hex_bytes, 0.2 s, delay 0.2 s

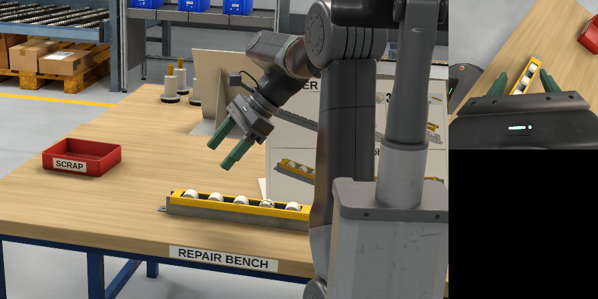R 7 515 1443, -60 80 -4, -36 -23 91, 70. Base. Camera 1520, 1 33 94, 100 -3 0

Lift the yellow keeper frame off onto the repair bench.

70A7E87957008D6A685D1800800800
